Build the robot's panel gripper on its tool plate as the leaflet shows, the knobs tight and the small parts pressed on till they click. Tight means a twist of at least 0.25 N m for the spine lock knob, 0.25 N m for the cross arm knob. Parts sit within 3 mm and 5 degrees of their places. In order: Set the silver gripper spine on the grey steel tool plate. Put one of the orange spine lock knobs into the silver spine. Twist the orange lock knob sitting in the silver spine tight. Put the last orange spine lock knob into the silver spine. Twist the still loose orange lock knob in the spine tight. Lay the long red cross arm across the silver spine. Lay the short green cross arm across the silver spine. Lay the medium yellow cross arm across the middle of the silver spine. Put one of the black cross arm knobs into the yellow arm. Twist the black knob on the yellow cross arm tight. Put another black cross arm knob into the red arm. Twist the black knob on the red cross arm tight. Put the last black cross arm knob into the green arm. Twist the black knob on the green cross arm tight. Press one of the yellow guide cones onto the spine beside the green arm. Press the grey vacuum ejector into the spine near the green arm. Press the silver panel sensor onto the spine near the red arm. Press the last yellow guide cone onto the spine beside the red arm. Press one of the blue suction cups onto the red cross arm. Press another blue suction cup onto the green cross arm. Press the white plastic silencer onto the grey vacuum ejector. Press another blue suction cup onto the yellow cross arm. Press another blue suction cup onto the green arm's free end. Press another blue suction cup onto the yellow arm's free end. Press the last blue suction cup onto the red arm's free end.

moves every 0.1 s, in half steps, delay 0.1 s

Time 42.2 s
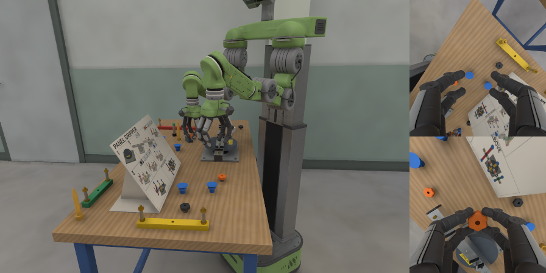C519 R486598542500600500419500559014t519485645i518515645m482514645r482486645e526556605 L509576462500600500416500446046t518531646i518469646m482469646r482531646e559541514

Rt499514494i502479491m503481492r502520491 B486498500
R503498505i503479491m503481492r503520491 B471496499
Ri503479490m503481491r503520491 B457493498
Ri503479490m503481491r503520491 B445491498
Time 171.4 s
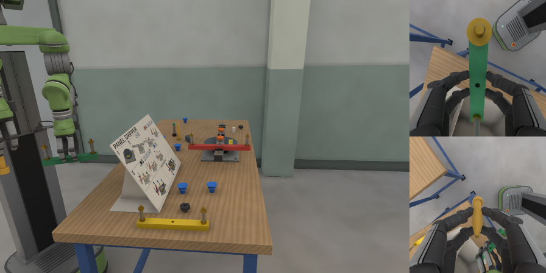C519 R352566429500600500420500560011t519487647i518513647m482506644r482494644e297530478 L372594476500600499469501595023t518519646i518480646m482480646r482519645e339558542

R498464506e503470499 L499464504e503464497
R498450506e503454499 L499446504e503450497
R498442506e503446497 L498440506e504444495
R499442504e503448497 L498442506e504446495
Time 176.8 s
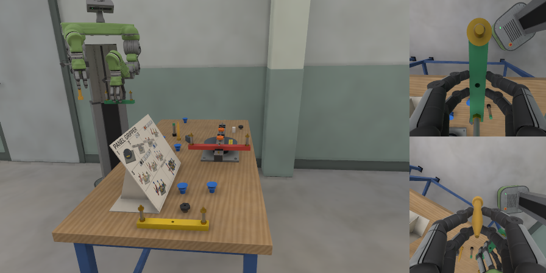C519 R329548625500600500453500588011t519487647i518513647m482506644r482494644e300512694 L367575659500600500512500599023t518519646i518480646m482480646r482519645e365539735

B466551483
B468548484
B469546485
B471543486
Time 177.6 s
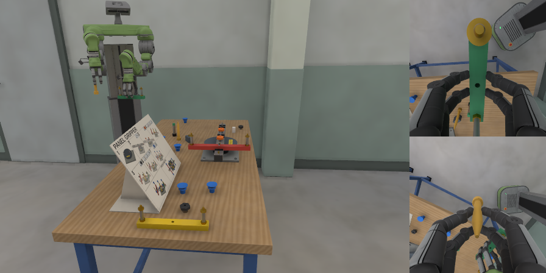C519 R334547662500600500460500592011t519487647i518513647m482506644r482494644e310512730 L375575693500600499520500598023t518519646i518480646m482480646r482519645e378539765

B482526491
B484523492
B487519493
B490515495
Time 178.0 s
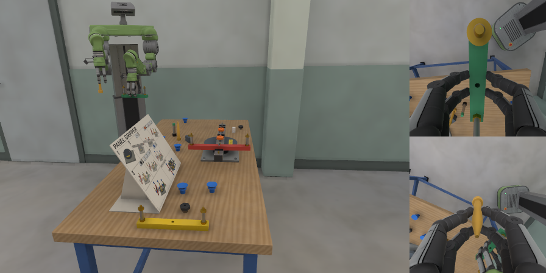C519 R336548673500600500463500593011t519487647i518513647m482506644r482494644e314512742 L377575703500600500523500597023t518519646i518480646m482480646r482519645e383539776

B492511496
B495508497
hold
Lr500466483 B499502500
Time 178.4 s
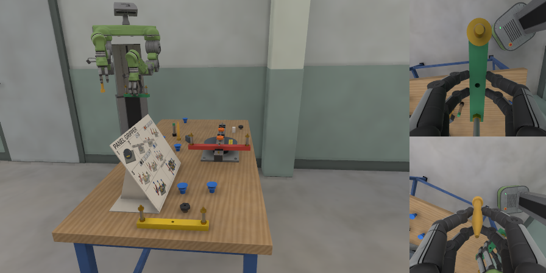C519 R337547679500600500464500593011t519487647i518513647m482506644r482494644e316512748 L379575708500600500524500597023t518519646i518480646m482480646r482519645e385539781

B500503499
B500507497
B500511495
B500514494
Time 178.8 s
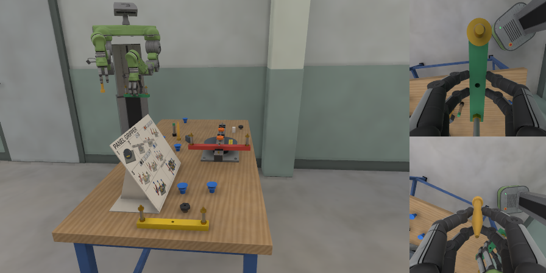C519 R337548679500600500464500593011t519487647i518513647m482506644r482494644e317512749 L379575708500600500524500597023t518519646i518480646m482480646r482519645e386539781

B500518492
B500521490
B500524489
B500527488
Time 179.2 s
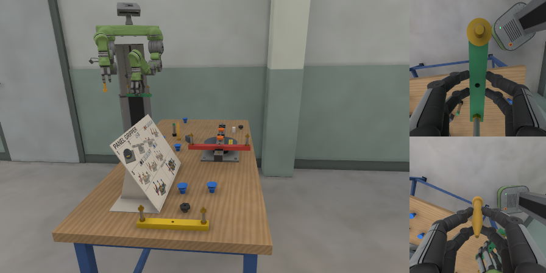C519 R341548683500600500467500594011t519487647i518513647m482506644r482494644e323512754 L384575711500600500527500596023t518519646i518480646m482480646r482519645e393539784

B501531486
B501534484
B501537483
B500540482
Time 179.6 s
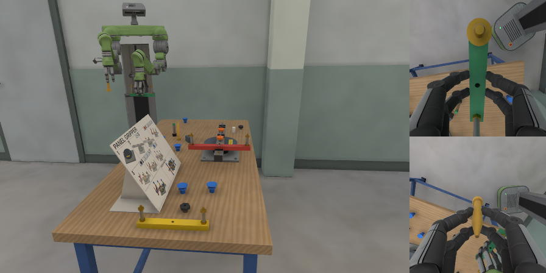C519 R346548688500600500471500596011t519487647i518513647m482506644r482494644e332512760 L390575714500600500531500595023t518519646i518480646m482480646r482519645e403539787

B500544481
B500547479
B501549478
B501551476
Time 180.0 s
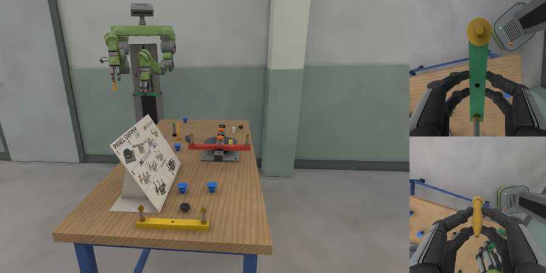C519 R353548694500600500475500597011t519487647i518513647m482506644r482494644e341512766 L398575718500600500535500594023t518519646i518480646m482480646r482519645e413539790

B501554475
B501556474
B502559474
B502561473
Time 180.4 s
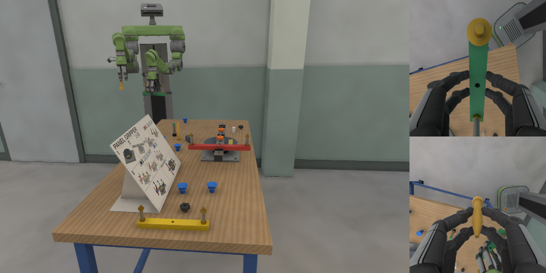C519 R363548702500600500482500598011t519487647i518513647m482506644r482494644e356512775 L410575723500600500542500591023t518519646i518480646m482480646r482519645e430539794

B501563471
B501565470
B501568469
B502569469
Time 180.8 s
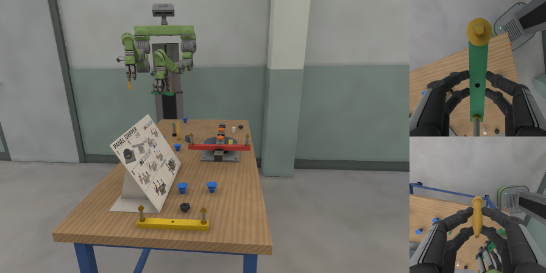C519 R376548711500600500490500600011t519487647i518513647m482506644r482494644e374512783 L424575728500600500549500587023t518519646i518480646m482480646r482519645e450539796

B502571468
B502572468
B502574467
B502574466
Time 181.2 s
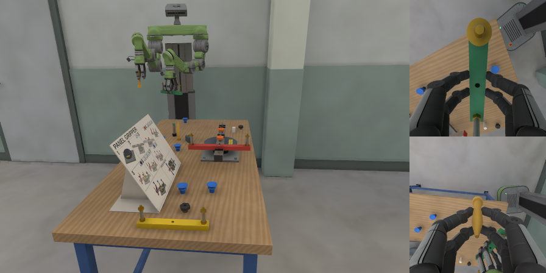C519 R391548719500600500499500600011t519487647i518513647m482506644r482494644e396512791 L440575732500600500557500582023t518519646i518480646m482480646r482519645e472539798

B502575466
Lt501474486 B502576465
B503578465
B503578464
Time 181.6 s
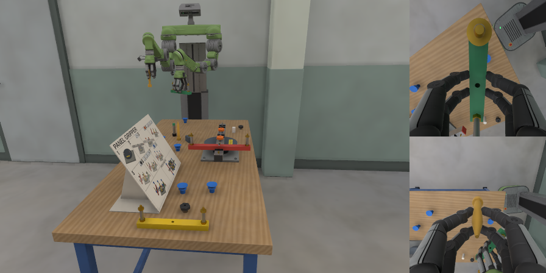C519 R409548727500600500511500599011t519487647i518513647m482506644r482494644e426512799 L460575734500600500566500575023t519519645i518480646m482480646r482519645e502539796

B502578465
R504498501 B502578464
B502578465
B502579464
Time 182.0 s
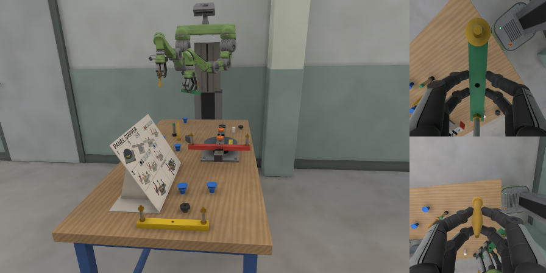C519 R425548732500600500519500598011t519487647i518513647m482506644r482494644e445512802 L476575734500600500572500569023t519519645i518480646m482480646r482519645e520539793

B502578465
B503578465
B503577465
B502576465
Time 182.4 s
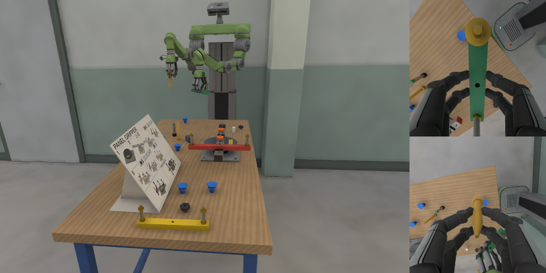C519 R443548736500600500529500596011t519487647i518513647m482506644r482494644e470512804 L495575734500600500579500562023t519519645i518480646m482480646r482519645e545539787

B502575466
B502574466
B502573467
B502572467
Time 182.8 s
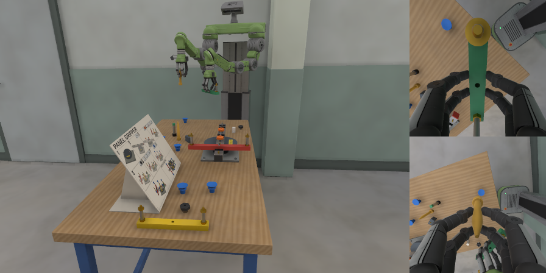C519 R464548738500600500540500592011t519487647i518513647m482506644r482494644e501512802 L514575730500600500585500552023t519519645i518480646m482480646r482519645e573539776

B502571468
B502569469
B501567470
B501565470
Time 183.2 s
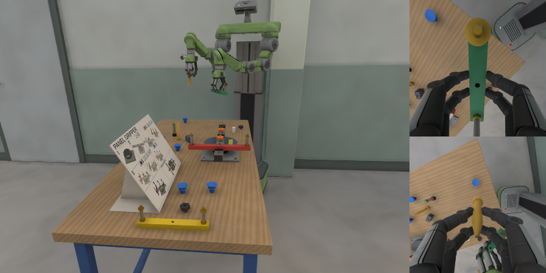C519 R479548738500600500547500588011t519487647i518513647m482506644r482494644e518512800 L529575726500600500589500546023t519519645i518480646m482480646r482520645e588539769

B501564471
B502562472
Lt499475487 B502559473
B501556474
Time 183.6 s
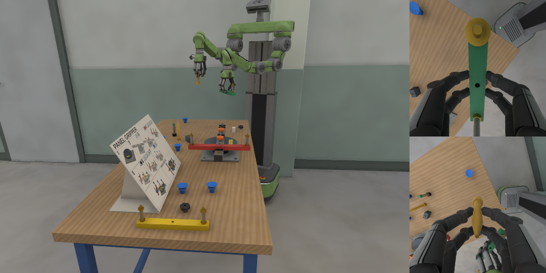C519 R495548737500600500554500584011t519487647i518513647m482506644r482494644e538512795 L543575721500600500593500538023t519519645i518480646m482480646r482519645e606539759

B501554476
B501552477
B501549478
B500546479
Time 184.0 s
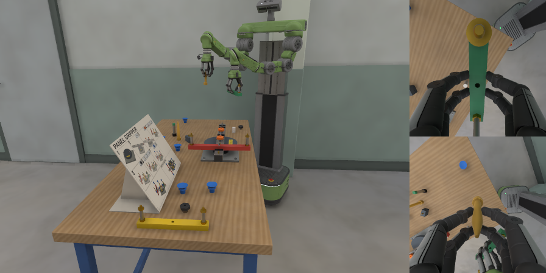C519 R508548735500600500560500580011t519487647i518513647m482506644r482494644e555512790 L555575715500600500595500531023t518519645i518480646m482480646r482519645e620539749

B500543480
B501541481
B501537483
B500534485
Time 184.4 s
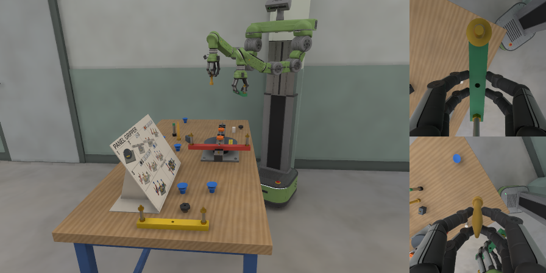C519 R518547733500600500564500576011t519487647i518513647m482506644r482494644e569512785 L564575710500600500597500526023t518519645i518480646m482480646r482519645e631539740

B500531486
B500528487
B501524489
B500521491
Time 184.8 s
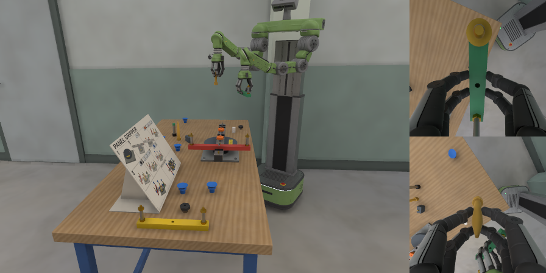C519 R526548731500600500568500574011t519487647i518513647m482506644r482494644e579512781 L570575706500600500598500522023t518519645i518480646m482480646r482519645e639539733

B500518492
B500514493
B500510495
B500507497
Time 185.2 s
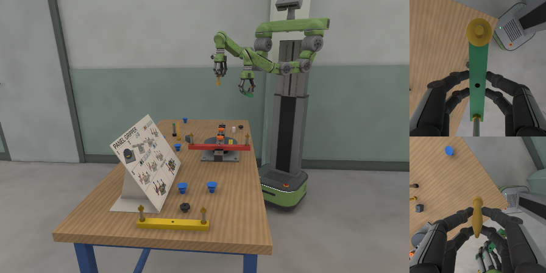C519 R530548729500600500569500572011t519487647i518513647m482506644r482494644e585512778 L574575704500600500598500519023t518519645i518480646m482480646r482519645e643539729

hold
B501502499
B501504497
B503508494
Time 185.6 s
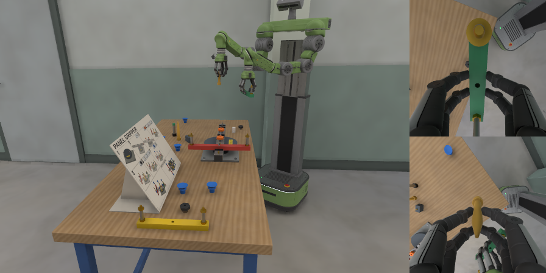C519 R531548729500600500570500572011t519487647i518513647m482506644r482494644e585512777 L575575703500600500598500519023t518519645i518480646m482480646r482519645e644539728

B504512490
B506516487
B507520484
B509524482
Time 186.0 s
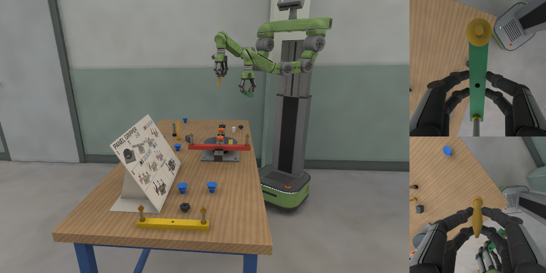C519 R531548729500600500572500569011t519487647i518513647m482506644r482494644e588512774 L575575702500600500599500516023t518519645i518480646m482480646r482519645e645539723

B510528479
B511532475
B513535472
B514538470
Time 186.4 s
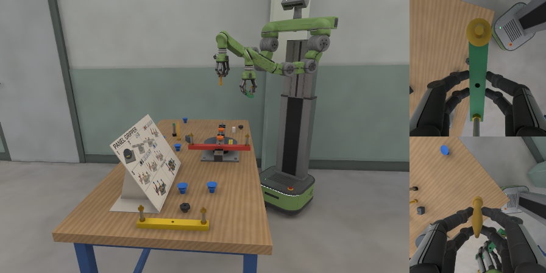C519 R533548727500600500576500565011t519487647i518513647m482506644r482494644e592512770 L575575698500600500599500510023t518519645i518480646m482480646r482519645e646539717

B516542467
B517546464
B518549462
B519551460
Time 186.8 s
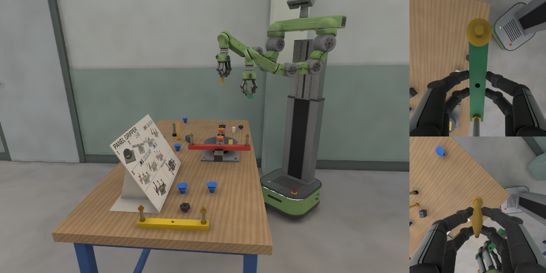C519 R537548725500600500582500557011t519487647i518513647m482506644r482494644e601512760 L575575691500600500600500500023t518519645i518480646m482480646r482519645e648539700

B521554457
B522557455
B523559453
B524562451
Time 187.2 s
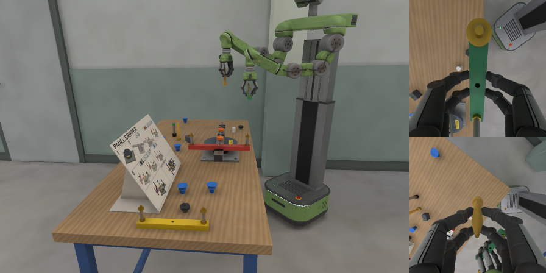C519 R540548722500600500588500548011t519487647i518513647m482506644r482494644e606512751 L575575684500600500599500489023t518519645i518480646m482480646r482519645e648539687

B525564449
B526566447
B527568446
B527569445
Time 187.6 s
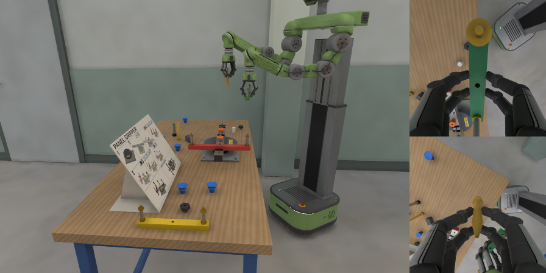C519 R544548717500600500594500535011t519487647i518513647m482506644r482494644e613512737 L572575675500600500597500475023t518519645i518480646m482480646r482519645e645539667

B528571443
B529572443
B530574442
B530574441
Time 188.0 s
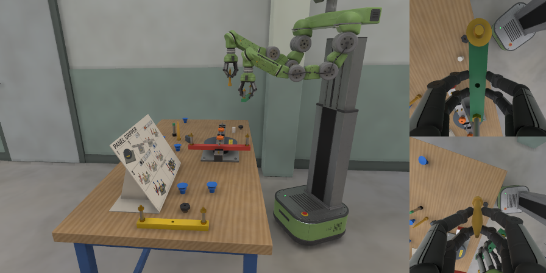C519 R547548711500600500599500517011t519487647i518513647m482506644r482494644e620512715 L568575664500600500591500458023t518519645i518480646m482480646r482519645e637539641

B530574441
B529574441
B529574441
B530575440
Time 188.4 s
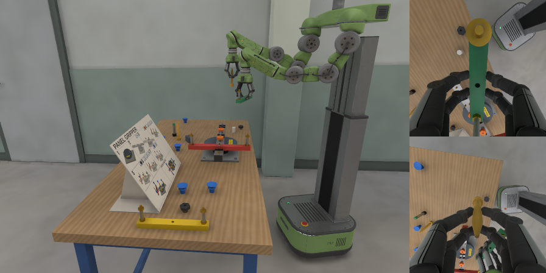C519 R549548704500600500600500503011t519487647i518513647m482506644r482494644e621512701 L562575655500600500583500445023t518519645i518480646m482480646r482519645e629539625

B530575441
B530574441
B529573442
B529572443
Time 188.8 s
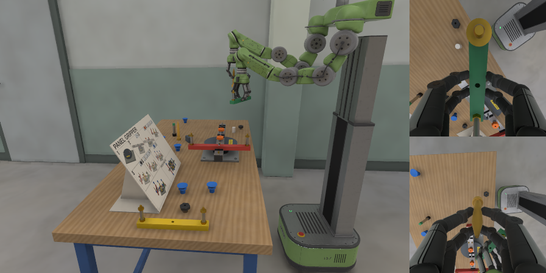C519 R550548698500600500599500485011t519487647i518513647m482506644r482494644e621512682 L555575647500600500573500431023t518519645i518480646m482480646r482519645e615539606

B528571444
B528570444
B527568445
B526567446
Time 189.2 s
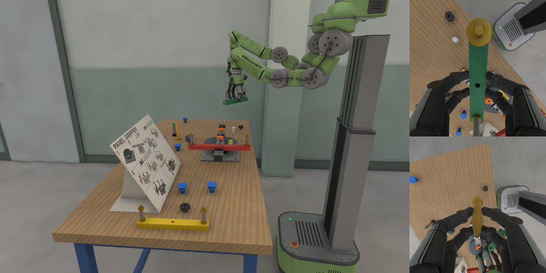C519 R550548691500600500595500470011t519487647i518513647m482506644r482494644e617512664 L547575640500600500561500420023t518519645i518480646m482480646r482519645e600539590

B525565448
B524562451
B524560453
B523558455
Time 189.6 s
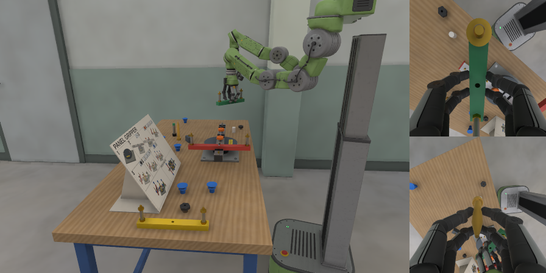C519 R549548685500600500590500456011t519487647i518513647m482506644r482494644e612512648 L538575635500600500548500412023t518519645i518480646m482480646r482519645e583539578

Lt501475488i500538478m500537479r500467484 B521556456
B520553458
B519549461
B518546464
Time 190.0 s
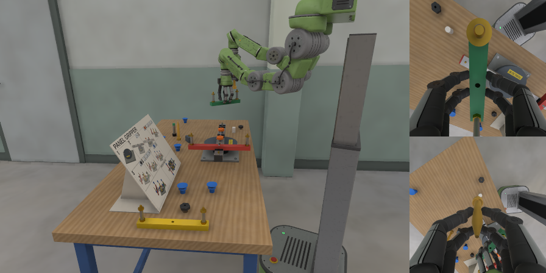C519 R547548680500600500583500444011t519487647i518513647m482506644r482494644e603512633 L529575632500600500535500406023t519519645i518480646m482480646r482520645e564539568

B516543466
B514539468
B513536471
B512533474
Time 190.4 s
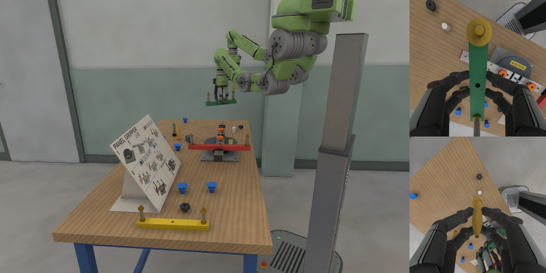C519 R546548676500600500577500436011t519487647i518513647m482506644r482494644e597512625 L523575630500600500526500403023t519519645i518480646m482480646r482520645e552539563

B511529478
B509525480
B508522483
B506517486
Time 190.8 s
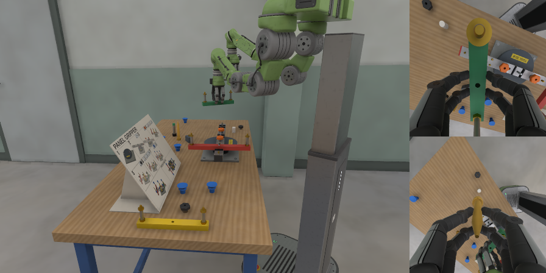C519 R544548674500600500573500432011t519487647i518513647m482506644r482494644e594512621 L520575630500600500521500402023t519519645i518480646m482480646r482520645e546539561

B505513490
B503509493
B502506496
hold
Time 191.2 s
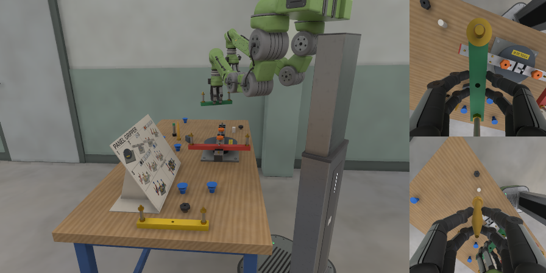C519 R544548673500600500571500429011t519487647i518513647m482506644r482494644e591512618 L517575629500600500517500402023t519519645i518480646m482480646r482520645e542539560

hold
hold
R510498509 L507506498500506500500
R519498525 L511520497500512500500
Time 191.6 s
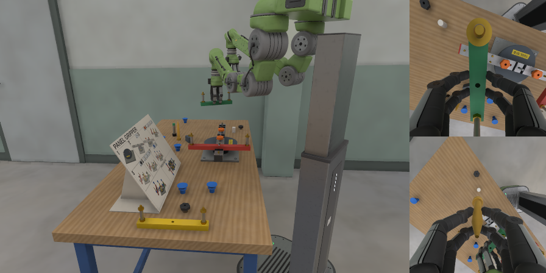C519 R544548673500600500571500429011t519487647i518513647m482506644r482494644e591512618 L517575629500600500517500401023t519519645i518480646m482480646r482520645e541539560

R536500553 L521546498500522500500e510522495
R551500579 L531566501500530500500
R563502599 L535576501500532500500
R571500608 L533574502500526500500
